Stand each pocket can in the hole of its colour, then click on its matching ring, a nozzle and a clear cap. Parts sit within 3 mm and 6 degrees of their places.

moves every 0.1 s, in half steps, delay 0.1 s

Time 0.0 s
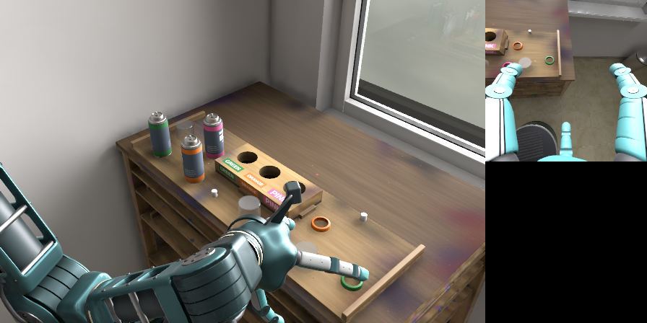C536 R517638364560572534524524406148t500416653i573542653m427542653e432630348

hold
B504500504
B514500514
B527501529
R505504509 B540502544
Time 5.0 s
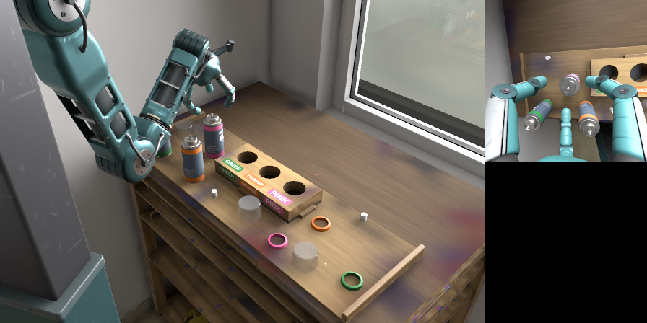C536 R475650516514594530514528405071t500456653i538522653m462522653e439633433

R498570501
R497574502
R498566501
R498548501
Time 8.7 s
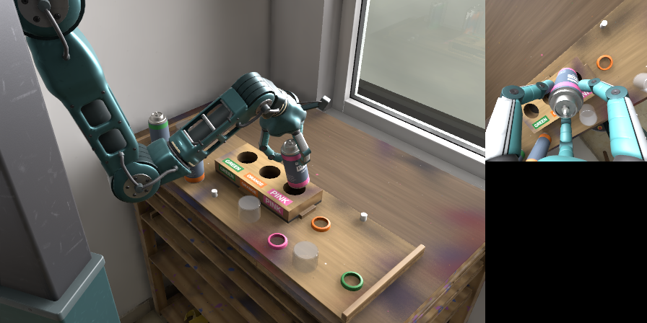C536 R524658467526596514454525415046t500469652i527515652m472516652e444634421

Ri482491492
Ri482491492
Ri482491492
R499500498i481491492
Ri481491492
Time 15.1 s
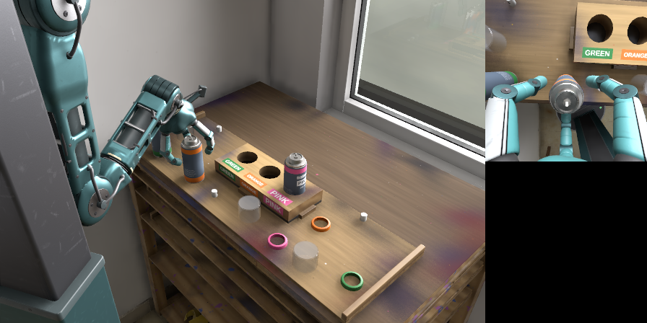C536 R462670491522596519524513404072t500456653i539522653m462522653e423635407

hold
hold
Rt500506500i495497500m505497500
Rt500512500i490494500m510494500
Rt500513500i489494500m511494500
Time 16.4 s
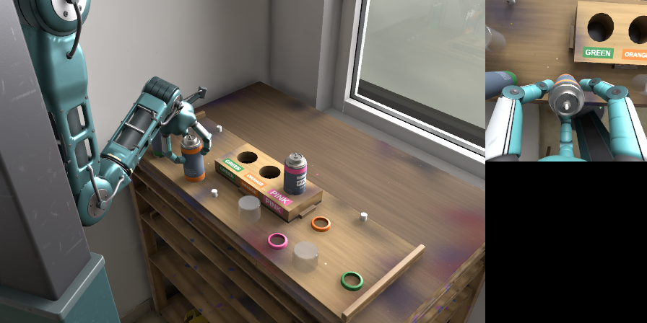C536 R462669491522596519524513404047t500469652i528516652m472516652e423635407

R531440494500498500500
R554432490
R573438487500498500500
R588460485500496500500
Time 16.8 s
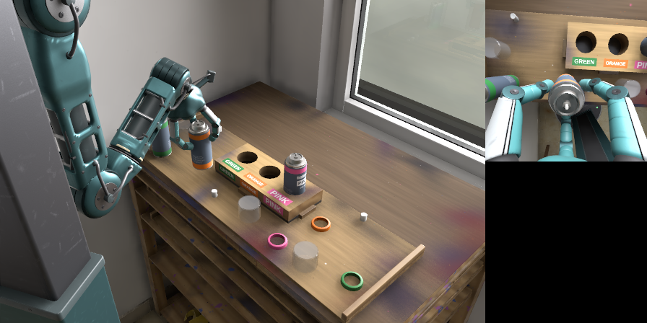C536 R470658489522596519525514404047t500469652i528516652m472516652e426636413

R596484483500496500500
R599502481498496501500
R599510481498496501500
R598512482498496501500
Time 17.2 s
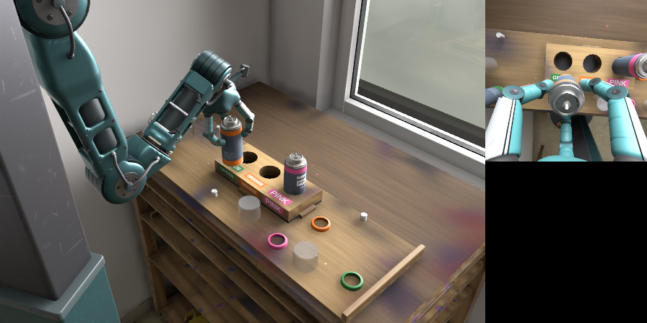C536 R490655486521596520528514405047t500469652i528516652m472516652e436635422

R594512484497496502500
R579510485497496502500
R556506489
R528504493
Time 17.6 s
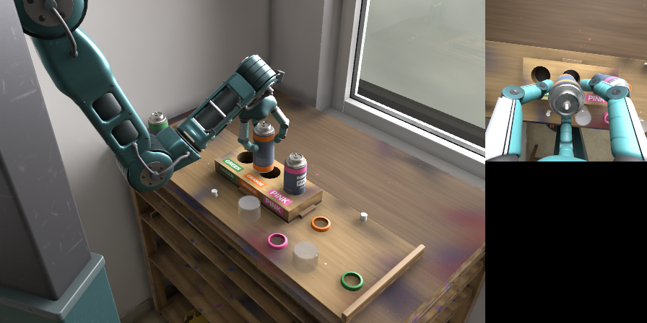C536 R508658483518597519531513406047t500469652i528516652m472516652e449632426

R510500497
hold
hold
hold
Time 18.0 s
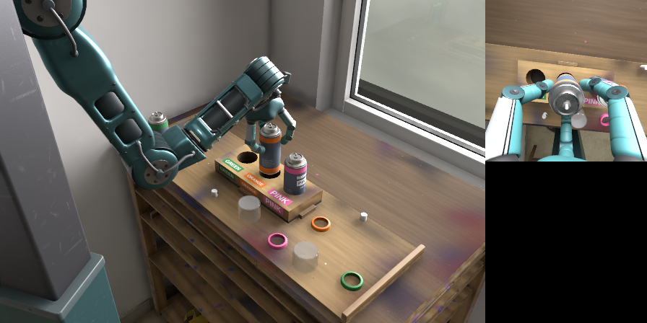C536 R511658482519596519531513406047t500469652i528516652m472516652e452631427

R500498500498500501500
hold
hold
hold
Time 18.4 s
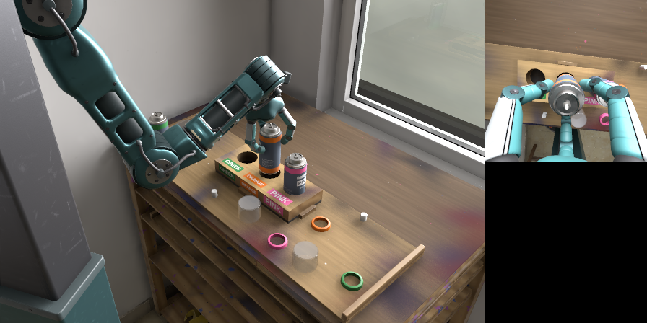C536 R511658482518597518531512406047t500469652i528516652m472516652e452631427

R500508500502500499500
R499516498503500498500
R499524498503500498500
R499526498i481488492m519488492
R500532500i481488492m519488492
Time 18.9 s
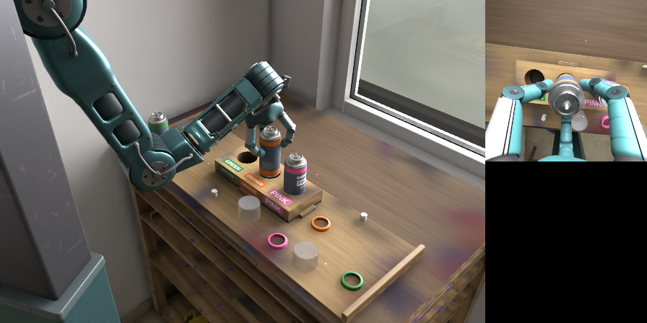C536 R511661482519596520531513406047t500469652i528516652m472516652e450632426

R500536500i481488492m519488492
R500530500i481488492m519488491
R500518500i482488492m519487491
Ri482488492m519487492
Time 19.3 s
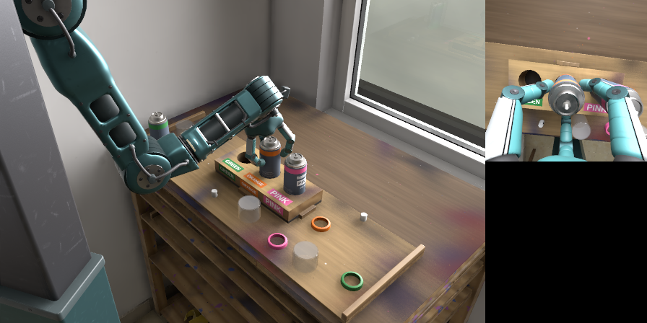C536 R511668482519596520531513406047t500469652i528516652m472516652e448632425

Ri482488492m518487492
Ri482488492m518487492
Ri482488492m518487492
R500502500t500512495i486491494m514490494
Rt500504499i495497499m505497499
R499498498t500499500i501500500m499500500
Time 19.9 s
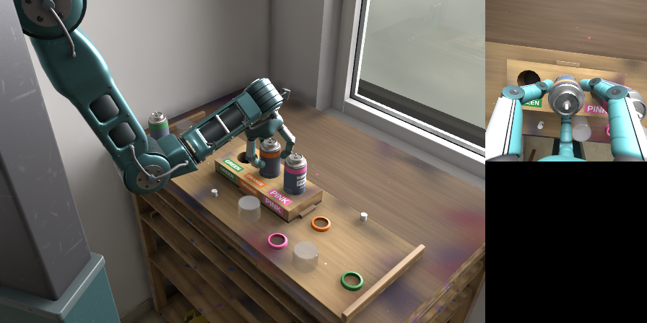C536 R511669482519596520531513406047t500469652i528516652m472516652e448632425

Rt500499500i501501500m499501500
R500498500t500499500i501501500m499501500
R500496500t500498500i502501500m498501500
R500492500t500494500i505503500m495503500
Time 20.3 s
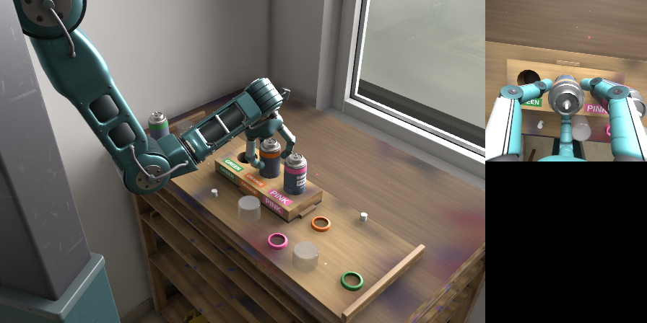C536 R511668482519596520531513406052t500466652i530517652m470517652e448632425

R500482500t500488500i508505500m492505500
R498464501t500491500
R497436502t500495500
R490414506502498499500
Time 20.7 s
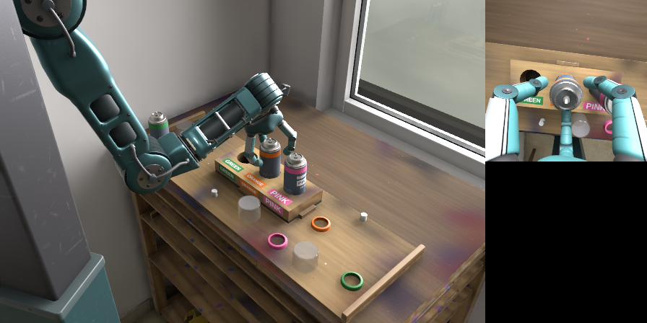C536 R510664482519596520531513406068t500456653i536521652m464521652e449632425

R467414519503494498500
R440430532503488498500
R417456544503484498500
R407478550502484499500
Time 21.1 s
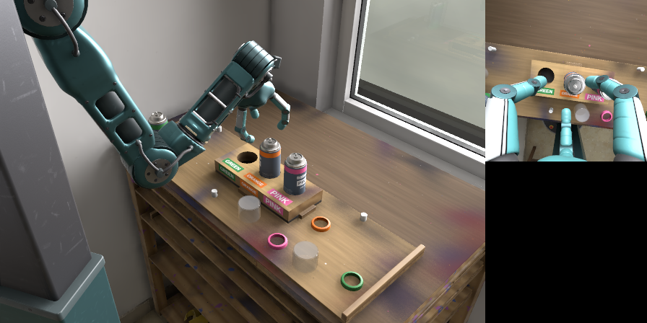C536 R504648486520595523535515407071t500456653i538522652m462522652e451631428

R403496552501482502500
R405504551501480502500
R405510551502480503500
R405512551502480503500
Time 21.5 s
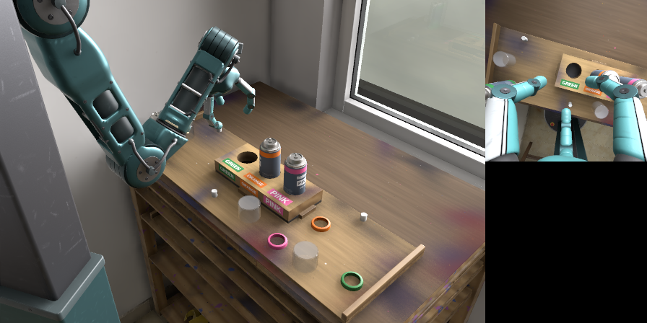C536 R484645496517595526547515413071t500456653i538522652m462522652e444633430

R403516552501482502500
R403516552501482502500
R403516552501482502500
R405514551503482501500
